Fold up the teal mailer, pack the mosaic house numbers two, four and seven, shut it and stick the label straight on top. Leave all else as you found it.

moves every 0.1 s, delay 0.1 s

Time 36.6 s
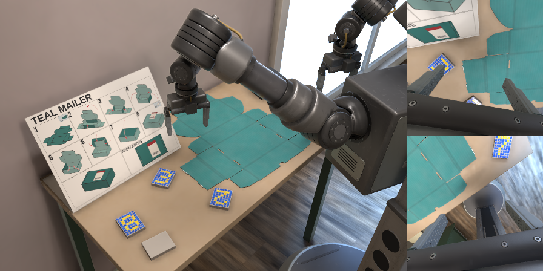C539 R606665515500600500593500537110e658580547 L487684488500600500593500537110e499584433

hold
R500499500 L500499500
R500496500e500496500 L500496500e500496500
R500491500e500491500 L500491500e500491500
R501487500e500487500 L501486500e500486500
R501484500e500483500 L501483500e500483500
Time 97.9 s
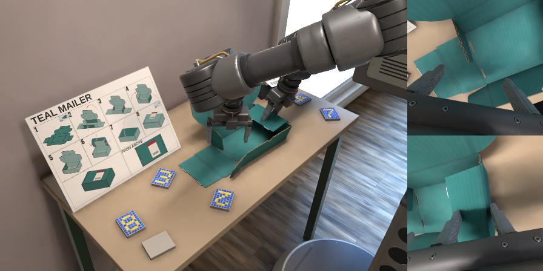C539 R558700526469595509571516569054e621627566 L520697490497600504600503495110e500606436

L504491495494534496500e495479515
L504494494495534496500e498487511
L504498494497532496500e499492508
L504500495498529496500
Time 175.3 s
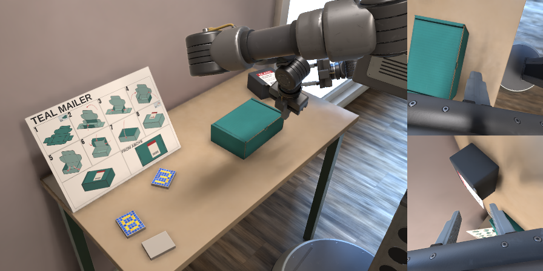C539 R593692584407530519521589460054e701626575 L565680498509594534572518433000e503600450

hold
hold
R496501500
R492502500
R487503501
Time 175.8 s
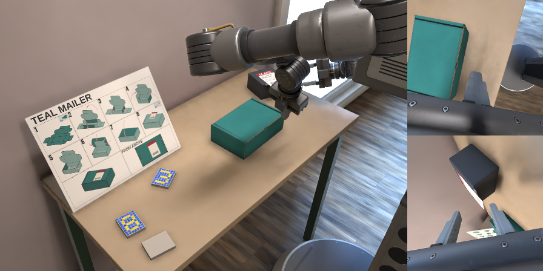C539 R592692584407530519521590461054e701626575 L565680498509594534572518433000e503600450

R483504502
R482505502500499500500
R484505503
R486504503
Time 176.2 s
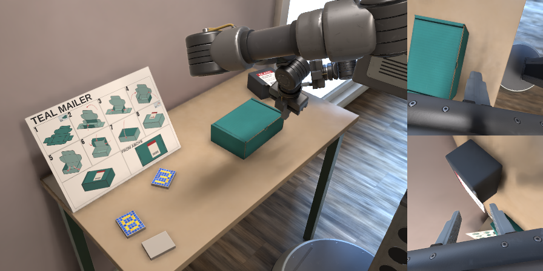C539 R585694585406530519521590461054e695630574 L565680498509594534572518433000e503600450

R487504503
R489503502
R493502501
hold
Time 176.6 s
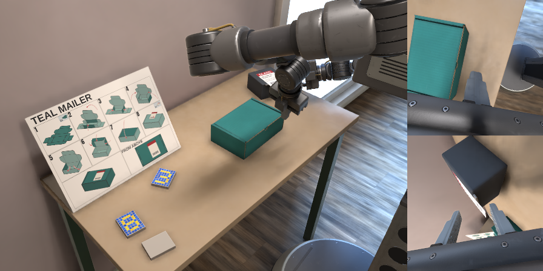C539 R581696586406530519521590461054e691632574 L565680498509594534572518433000e503600450

hold
R500500500
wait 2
R500500500500500500460
R500500500500500500460
R500500500500500500460
hold
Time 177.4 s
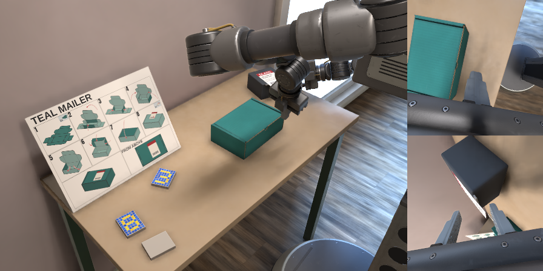C539 R580696586406530519521590461053e691632574 L565680498509594534572518433000e503600450

R500500499500500500462
hold
hold
hold
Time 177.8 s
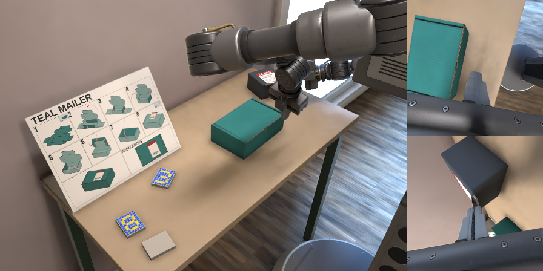C539 R580696586406530519521590461000e691632574 L565680498509594534572518433000e503600450

hold
hold
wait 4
R501496499 L494501502499500500500
R501492498 L487504505498500499500
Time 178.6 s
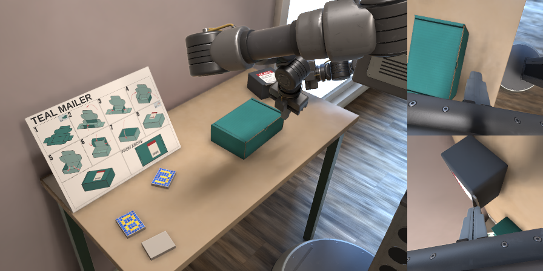C539 R580696586407530519521590461000e691632574 L565680498509594534572518433000e503600450

R502487496 L477507510497500497500
R503481494 L469510515495500495500
R501476489501499501500e508489508 L460511520494500493500
R498475483501498502500 L456511524493500492500
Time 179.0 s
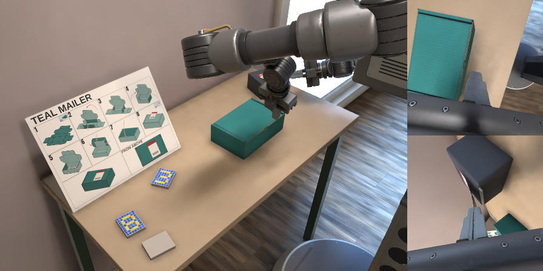C539 R581691584407530519521590461000e694629575 L557682502512595530573512433000e500599446

R492476473503496503500 L453510526493500492500
R487479462505493505500 L453508526493500492500
R480484451506490506500 L456505523494499493500e503489515
R476490445507488507500 L462503519496499495500
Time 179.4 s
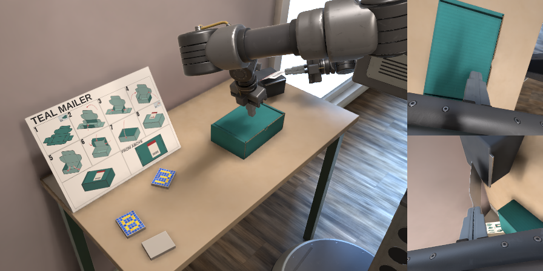C539 R578681574404526515520592466000e695628576 L538687512523595520573496432000e499596446

R472497442507488506500e476520487 L471502514
R471504442506488505500e472521486 L481502509499500499500
R470507443504490503500e470522483 L490501504
R471509444503491501500e470522481
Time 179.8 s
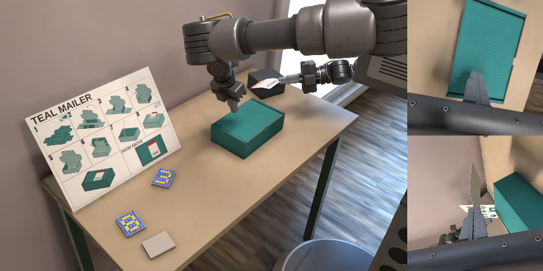C539 R566680548401517499516596479000e683638568 L526688518528595516573490433000e501594453

R475508448502493500500e473519481
R479506454502495500500e476516481
R485504465501497499500
R490502478501498499500
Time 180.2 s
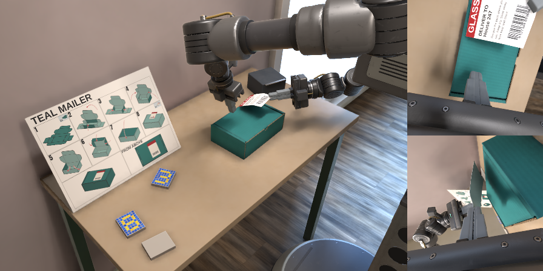C539 R556683528402516491517597483000e673645561 L525688518528595516573490433000e501594453

R496501489
hold
hold
hold
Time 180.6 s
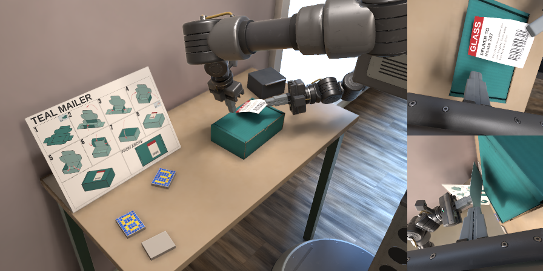C539 R554683524402517490519597484000e672646559 L525688518528595516573490433000e501594453

hold
R499502501 L500500500
R499505501
R498509501499500500500
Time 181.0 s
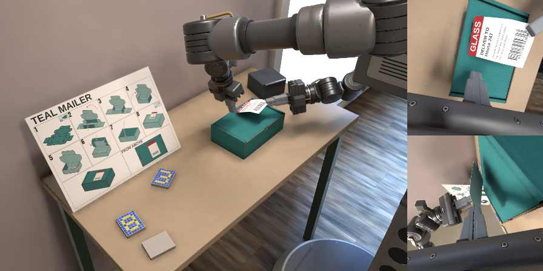C539 R554684524402517490519597484000e672646559 L525688518528595516573490433000e501594453

R499513501498500499500
R500516501496500496500
R501518500494499494500
R501516499493499492500
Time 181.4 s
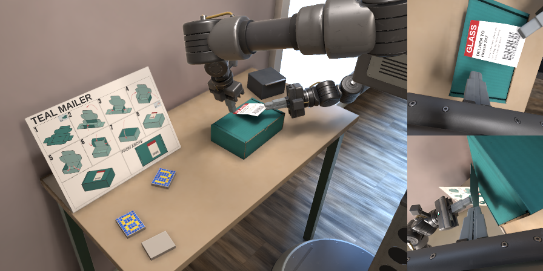C539 R554688524402519489521596481000e671647558 L525688518528595516573490433000e501594453

R502514498492500491500
R502510498493500493500
R501506499496500495500
R501503499
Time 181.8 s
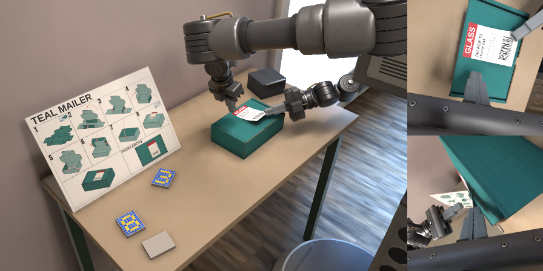C539 R554695524405528486531590471000e670647559 L525688518528595516573490433000e501594453

hold
hold
R500500500
L501500500
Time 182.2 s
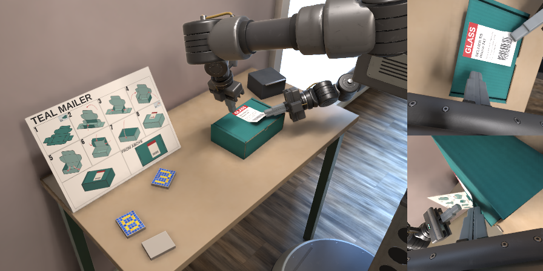C539 R554695524406530486533590470000e670647559 L525688518528595516573490433000e501594453

L503502503
L506504508
L511507514
L516510519
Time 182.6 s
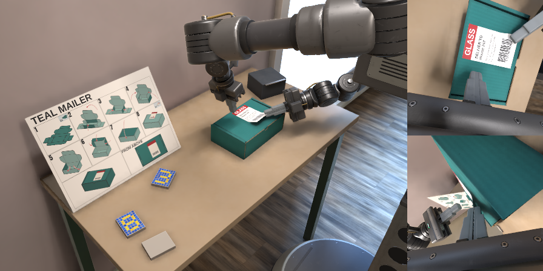C539 R554695524406530486533590471000e670647559 L527689520528595516573490433000e503595456

L518512521
L517512520500501500500
L513512516
L509513511
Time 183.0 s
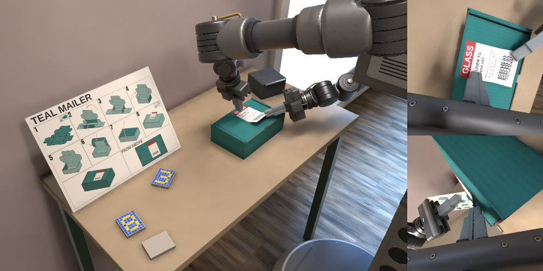C539 R554695524406530486533590470000e670647559 L533693528528595516573490432000e509598462

L505513505
L501511502
L500507500
L499506500
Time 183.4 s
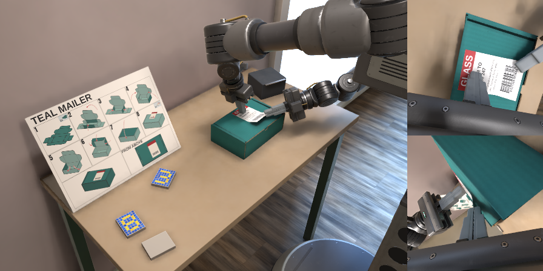C539 R554695524406530486533590471000e670646559 L535698531528595516573490432000e513601466

R500501499499500500500
hold
hold
hold
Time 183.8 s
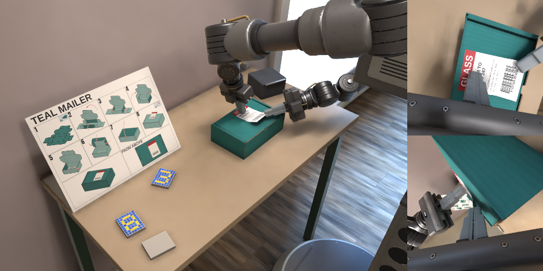C539 R554695524405529486532590470000e670647559 L535698531528595516573490432000e513601466

R500499500500500500515 L500503500
R500498500 L500500500
R499497501 L500496499
R499496501 L501491498
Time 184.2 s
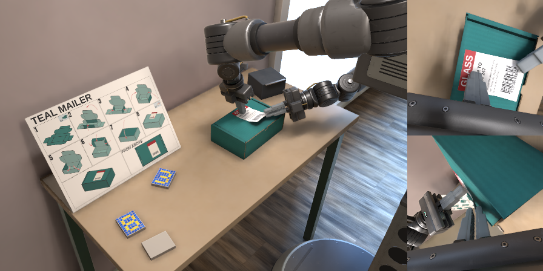C539 R554695524405529486532590470012e670647559 L535698530528595516573490432000e513601466

R499497501e497497506 L506490494
R500498500e497497505 L511493490
Re499498503 L513500488
L511505489
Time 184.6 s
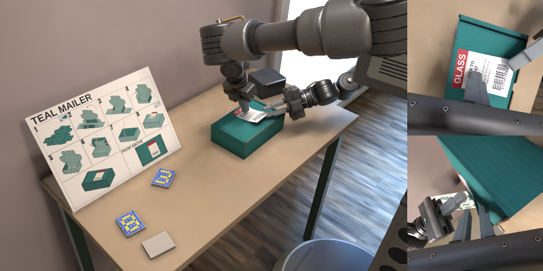C539 R554694524405529486532590470015e670646560 L539695527528595516573490432000e510601463

L507510493
R500500501 L503511497
L500509500
R501499501 L500505500
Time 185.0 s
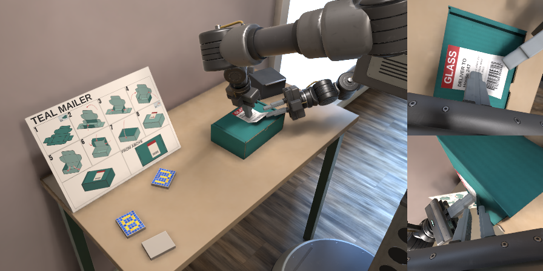C539 R554694524405529486532590470015e670646560 L541698525528595516573490432000e511603461

R506498501
R511497502
R517495503
R521493504
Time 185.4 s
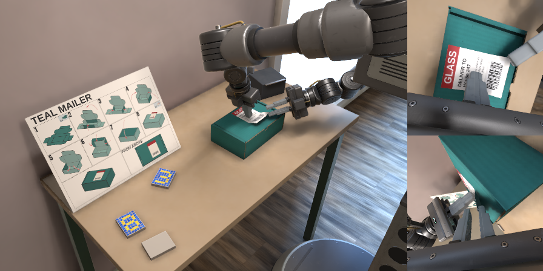C539 R557692525405529486532590470015e672645561 L541698525528595516573490432000e511603461

R524492506 L501500500
R525492508 L502496499
R526490511 L505491496e494492496
R527488513 L508488492
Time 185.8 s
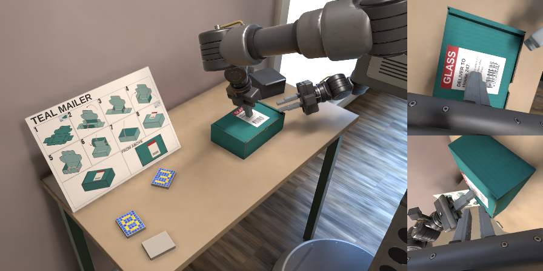C539 R568689528405530486532590470015e683641566 L541697525528595516573490432000e510602461

R528488513 L514491487
R526489513 L517498484
R521491511 L515504486
R514494507 L510507491
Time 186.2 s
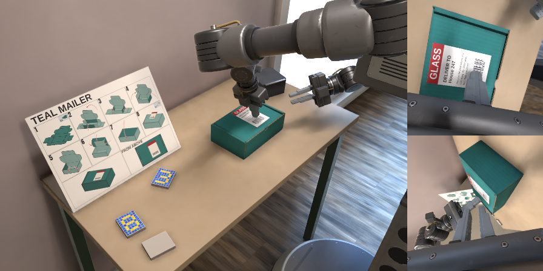C539 R579684533405529486532590470015e693634570 L547695519528595516573490432000e507602457

R507497503 L505510495
L501512498
R500500500 L500510499
L500504500
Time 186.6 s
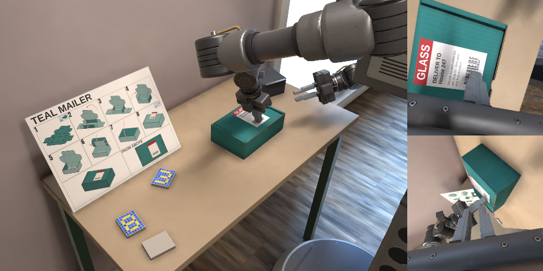C539 R581683534405529486532590470015e695633571 L549699518528595516573490432000e508605456

L500498500
L500492500
L500488500
L500488500
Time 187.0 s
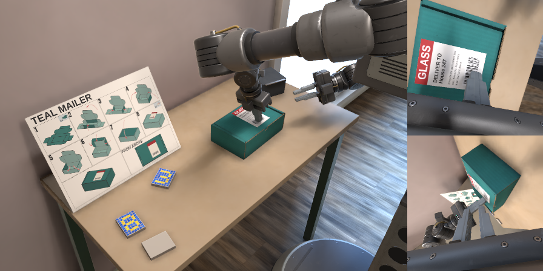C539 R581684534405529486532590470015e695633571 L548696518528595516573490432000e507603456

L500492499
hold
L500499500
hold
